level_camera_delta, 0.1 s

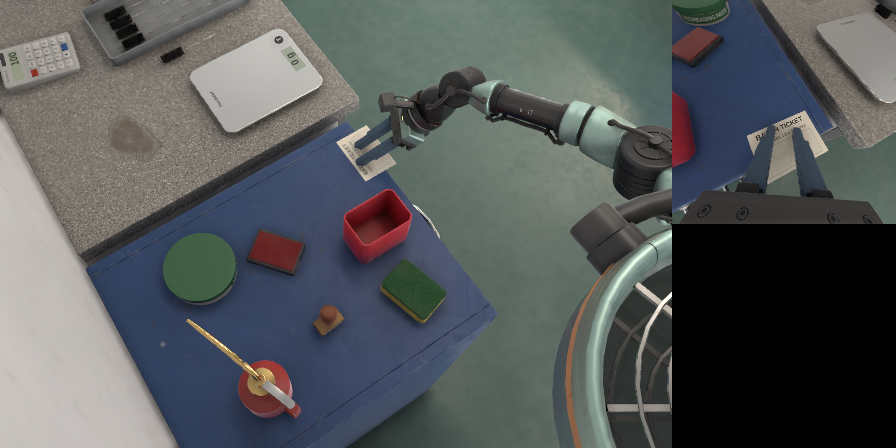R 54 1005 581, -62 78 -4, -6 0 100, 25. Camera 1020, 0 92 40, 100 0 0

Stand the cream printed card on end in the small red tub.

R503500501500500499500
